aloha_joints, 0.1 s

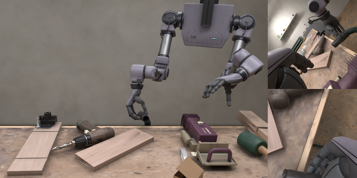R joints 21 1 85 5 -92 84, 561 -246 48, 13 64 -75, 23 -76 -61, 29, tips 2 20 123, 22 60 124, 5 68 126, -13 73 122, -34 76 109. L joints 19 -9 110 35 -90 -64, 556 97 184, 39 -16 -91, -28 92 -28, 96, tips 15 12 123, 26 -105 124, 5 -106 125, -16 -106 122, -40 -102 103. Torso joints 590. Base. Camera 1629 13 511, -92 -26 -28, -29 96 6
[0.335, -0.149, 1.916, 0.606, -1.573, -1.111, 1.00, 0.015, 0.012, 0.123, 0.026, -0.105, 0.124, 0.005, -0.106, 0.125, -0.016, -0.106, 0.122, -0.040, -0.102, 0.103, 0.371, 0.022, 1.480, 0.079, -1.605, 1.471, 0.30, 0.002, 0.020, 0.123, 0.022, 0.060, 0.124, 0.005, 0.068, 0.126, -0.013, 0.073, 0.122, -0.034, 0.076, 0.109, 0.590, 0.000, 0.000, 0.000]

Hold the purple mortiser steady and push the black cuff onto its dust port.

[0.340, -0.154, 1.911, 0.600, -1.573, -1.114, 1.00, 0.015, 0.012, 0.123, 0.026, -0.105, 0.124, 0.005, -0.106, 0.125, -0.016, -0.106, 0.122, -0.040, -0.102, 0.103, 0.380, 0.029, 1.473, 0.098, -1.613, 1.476, 0.15, 0.024, 0.083, 0.087, 0.019, 0.033, 0.109, 0.005, 0.048, 0.117, -0.012, 0.063, 0.120, -0.034, 0.072, 0.109, 0.590, -0.026, 0.003, 0.063]
